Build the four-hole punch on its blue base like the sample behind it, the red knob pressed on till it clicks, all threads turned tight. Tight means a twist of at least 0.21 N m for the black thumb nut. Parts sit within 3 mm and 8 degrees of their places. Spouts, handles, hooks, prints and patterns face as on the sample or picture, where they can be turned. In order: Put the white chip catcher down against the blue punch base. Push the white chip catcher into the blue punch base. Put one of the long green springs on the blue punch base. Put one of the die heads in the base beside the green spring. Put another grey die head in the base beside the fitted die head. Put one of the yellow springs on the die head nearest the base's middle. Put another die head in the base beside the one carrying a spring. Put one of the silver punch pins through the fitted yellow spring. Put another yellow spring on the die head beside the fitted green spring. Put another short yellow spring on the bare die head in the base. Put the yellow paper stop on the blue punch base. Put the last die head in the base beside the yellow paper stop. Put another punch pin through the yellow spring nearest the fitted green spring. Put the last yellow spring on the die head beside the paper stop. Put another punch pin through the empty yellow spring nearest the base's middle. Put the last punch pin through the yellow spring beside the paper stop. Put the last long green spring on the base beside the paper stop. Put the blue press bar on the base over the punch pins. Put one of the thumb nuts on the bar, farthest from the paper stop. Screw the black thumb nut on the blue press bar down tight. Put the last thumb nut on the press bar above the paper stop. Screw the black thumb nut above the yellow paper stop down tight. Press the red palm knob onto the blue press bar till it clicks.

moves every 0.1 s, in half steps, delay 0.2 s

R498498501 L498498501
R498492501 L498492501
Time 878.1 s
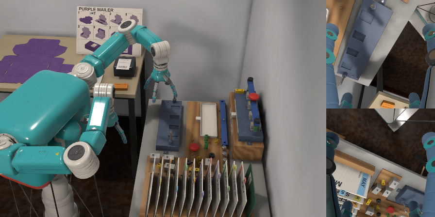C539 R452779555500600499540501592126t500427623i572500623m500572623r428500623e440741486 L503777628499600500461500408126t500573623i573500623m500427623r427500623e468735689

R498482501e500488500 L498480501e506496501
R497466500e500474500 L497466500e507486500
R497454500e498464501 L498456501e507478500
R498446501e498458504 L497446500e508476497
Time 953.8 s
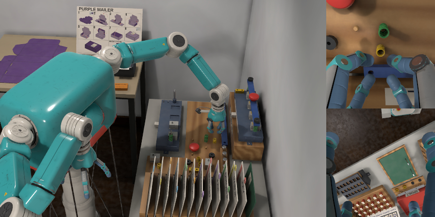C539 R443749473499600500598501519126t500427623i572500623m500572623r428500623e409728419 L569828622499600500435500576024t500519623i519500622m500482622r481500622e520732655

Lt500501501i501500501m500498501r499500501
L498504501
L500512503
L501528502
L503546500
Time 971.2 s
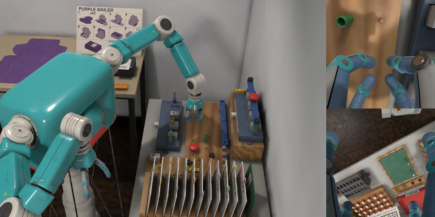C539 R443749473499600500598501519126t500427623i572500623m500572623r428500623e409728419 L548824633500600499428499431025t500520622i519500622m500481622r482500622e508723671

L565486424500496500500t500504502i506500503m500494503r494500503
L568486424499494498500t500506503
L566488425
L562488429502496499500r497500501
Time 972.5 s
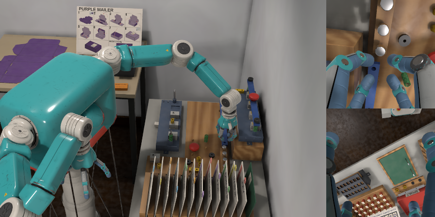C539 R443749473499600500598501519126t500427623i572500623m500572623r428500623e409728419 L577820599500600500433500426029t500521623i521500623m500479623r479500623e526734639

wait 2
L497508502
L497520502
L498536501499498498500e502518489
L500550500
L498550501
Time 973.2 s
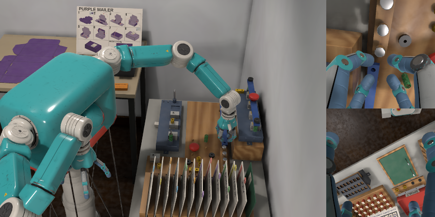C539 R443749473499600500598501519126t500427623i572500623m500572623r428500623e409728419 L577823600500600500433500426029t500521623i521500623m500479623r479500623e526736638

L498542501t500496500i496500500m500504500r504500500
L498530501502500499500t500495500r505500500
L497518500t500495500i495500500m500505500r505500500
L498506501t500495500i495500500m500505500r505500500
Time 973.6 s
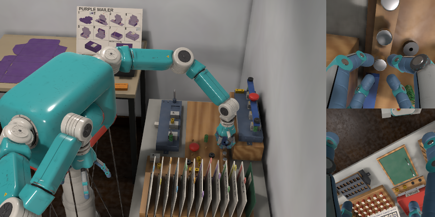C539 R443749473499600500598501519126t500427623i572500623m500572623r428500623e409728419 L577834600500600499433500425025t500519623i519500623m500480623r481500623e526743635

Lt500495500i495500500m500505500r505500500
Lt500499500i497500500m500505500r505500500
Lt500497498i495500497m500505497r505500497
Lt500492495i487500493m500512493r512500493
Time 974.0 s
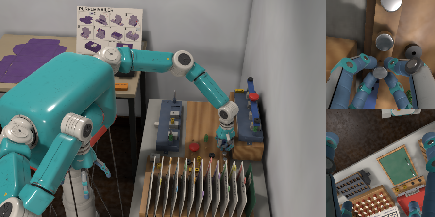C539 R443749473499600500598501519126t500427623i572500623m500572623r428500623e409728419 L577836600501600500433500425017t500515624i516500624m500484624r485500624e526744635

Lt500487493i481500489m500518489r518500489
L500498500t500487493i481500489m500519489r519500489
hold
hold
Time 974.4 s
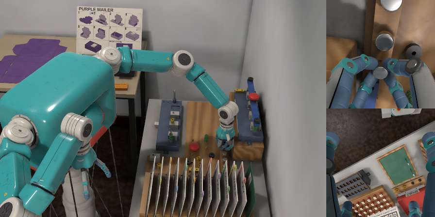C539 R443749473499600500598501519126t500427623i572500623m500572623r428500623e409728419 L577836600501600500433500425014t500514623i514500623m500486622r486500623e526744635

L498484501
L498470501
L495450504
L487436510500504500500
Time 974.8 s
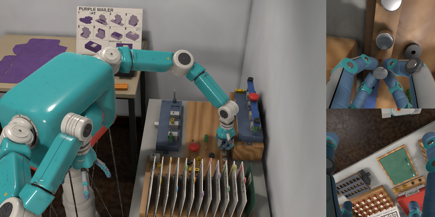C539 R443749473499600500598501519126t500427623i572500623m500572623r428500623e409728419 L577833600501600500433500425014t500514623i514500623m500486622r487500623e526742636

L462446529500512500500e488448557
L436466548500520500500e476450575
L422478559500524500500e468458581
L420480560498526501500e462460576
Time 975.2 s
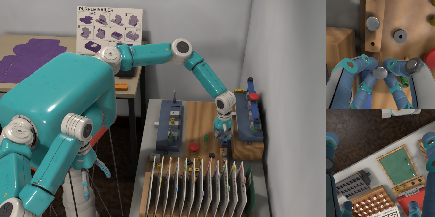C539 R443749473499600500598501519126t500427623i572500623m500572623r428500623e409728419 L569823606501600500427501431014t500514623i514500622m500486622r486500623e523731648

L419480558500526503500
L420478557501526502500
L422480559500526500500
L420480560500524500500
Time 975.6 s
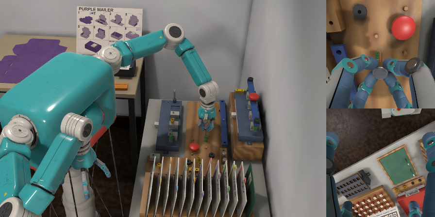C539 R443749473499600500598501519126t500427623i572500623m500572623r428500623e409728419 L552819619501600500415500447014t500514623i514500622m500486622r486500623e514723664

L420480560501524502500
L422478559501526502500
L422478556500524500500
L422482556500524500500
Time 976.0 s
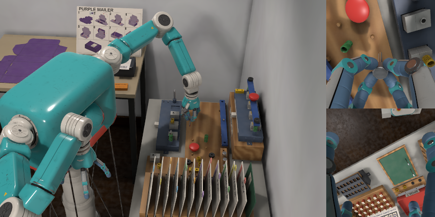C539 R443749473499600500598501519126t500427623i572500623m500572623r428500623e409728419 L534814632501600500406500465014t500514623i514500622m500486622r486500623e500716677

L431486552500522500500
L444494542501518502500
L468506524500510503500
L489516508
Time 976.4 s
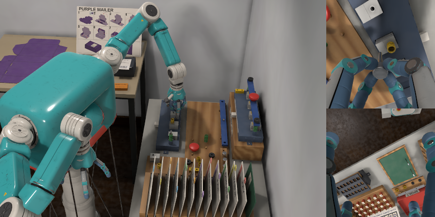C539 R443749473499600500598501519126t500427623i572500623m500572623r428500623e409728419 L519812643501600500402501480014t500514623i514500622m500486622r487500623e486709685

hold
L500502500
hold
hold
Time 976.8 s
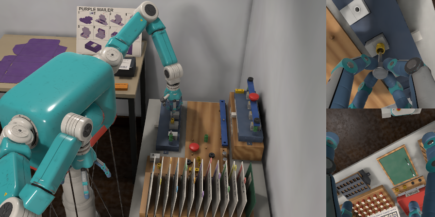C539 R443749473499600500598501519126t500427623i572500623m500572623r428500623e409728419 L518814644500600499402500482014t500514623i514500622m500486622r487500623e486710685

hold
hold
hold
L502498499
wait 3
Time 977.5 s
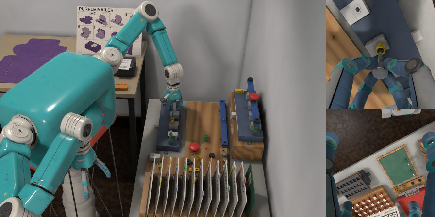C539 R443749473499600500598501519126t500427623i572500623m500572623r428500623e409728419 L518814644500600499402500481014t500514623i514500622m500486622r487500623e487710685

L496504501500502497500
L493512500502502496500
L494520502502500496500
L498528501
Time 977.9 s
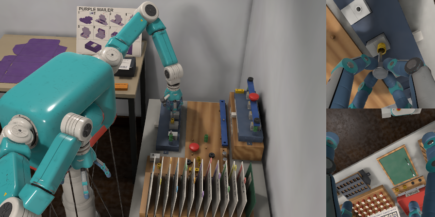C539 R443749473499600500598501519126t500427623i572500623m500572623r428500623e409728419 L518815644501600500402501482014t500514623i514500622m500486622r487500623e487710684

L500526500
L500518500
L498514501
L498512501
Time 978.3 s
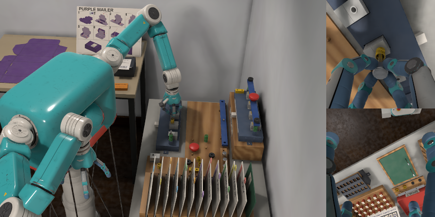C539 R443749473499600500598501519126t500427623i572500623m500572623r428500623e409728419 L518821644502600500402502482014t500514623i514500622m500486622r487500623e491713683

hold
hold
Li482501490r518501489
Li482501490r518501489
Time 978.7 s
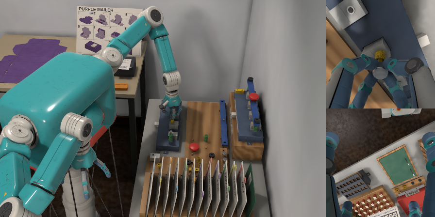C539 R443749473499600500598501519126t500427623i572500623m500572623r428500623e409728419 L518823644502600501402502482014t500514623i514500623m500486622r487500623e492714683

L500498500i482501490m501518490r518501489
L500506500i482501490m501518490r518501489
L500516500501500502500i482501490m501518490r518501489
L500518500i482501490m501518490r518501489
L500516500500498503500i482501490m501518490r518501489
L498510501i482501490m501518490r518501489
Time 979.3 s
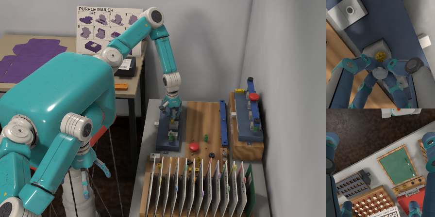C539 R443749473499600500598501519126t500427623i572500623m500572623r428500623e409728419 L518826644502600501402502482014t500514623i514500623m500486622r487500623e494716682

L498502501500500500500i482501490m501518490r518501490
Li482501490m501518490r518501490
Li482501490m501518490r518501490
Lt500490495i486501493m501514493r514501493
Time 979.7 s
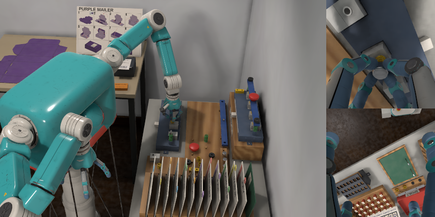C539 R443749473499600500598501519126t500427623i572500623m500572623r428500623e409728419 L518828644501600501402501482014t500513622i514500623m500486622r487500622e495717682

Lt500497499i495500498m500505498r505500498
Lt500501500i501500500m500499500r499500500
Lt500502500i502500500m500498500r498500500
Lt500503500i503500500m500497500r497500500
Lt500504500i504500500m500496500r496500500
Lt500504500i504500500m500496500r495500500
Lt500503500
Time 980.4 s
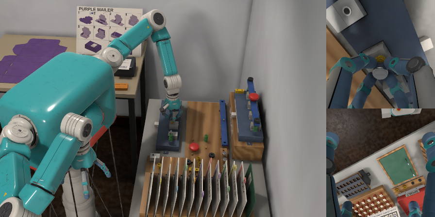C539 R443749473499600500598501519126t500427623i572500623m500572623r428500623e409728419 L518828644501600501402501482020t500517623i517500623m500483623r484500623e495717682

Lt500502500i502500500m500498500
hold
hold
hold
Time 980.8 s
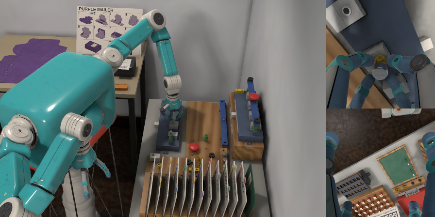C539 R443749473499600500598501519126t500427623i572500623m500572623r428500623e409728419 L518828644501600501402501482028t500521623i521500623m500479623r479500623e495717682

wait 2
L500494500
L500484500
L500472497i499500500r501500500
L505460486500506500500t500496499i494500498m500506498r506500498
L514458469500514500500t500500501i499500500m500501500r501500500
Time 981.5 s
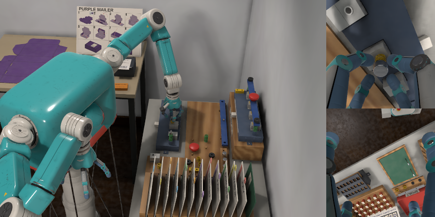C539 R443749473499600500598501519126t500427623i572500623m500572623r428500623e409728419 L518825643501600501402501482028t500521623i521500623m500479623r479500623e493716682

L531478444500524500500t500495498i493500497m500507497r507500497e533506478
L542502423500532500500t500501500i502500501m500498501r498500501
L548510414500536500500
L547512412501536502500t500502501
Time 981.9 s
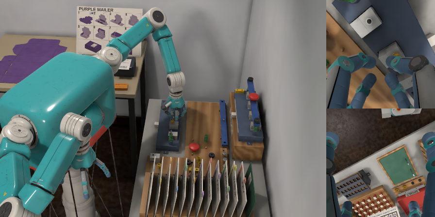C539 R443749473499600500598501519126t500427623i572500623m500572623r428500623e409728419 L524821632501600501400501499020t500517622i516500621m500484621r484500621e499717678

L545512414500536500500
L545512414498538501500
L546512415498538501500
L546512415500536500500e550524423
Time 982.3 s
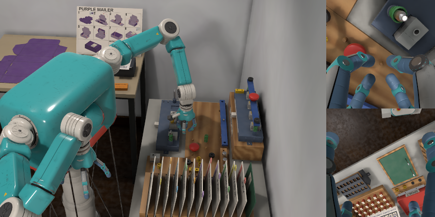C539 R443749473499600500598501519126t500427623i572500623m500572623r428500623e409728419 L535824613500600500404500527026t500519623i520500623m500480623r481500623e514724664

L543510418500534500500
L539508426500530500500
L528506447499522498500
L516502468499514498500
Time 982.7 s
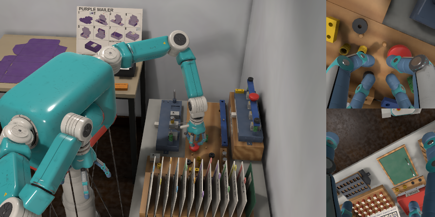C539 R443749473499600500598501519126t500427623i572500623m500572623r428500623e409728419 L545827595499600500414499551026t500519623i520500623m500480623r481500623e523730648

L508500487
L502498496500502500500
L498498501
hold
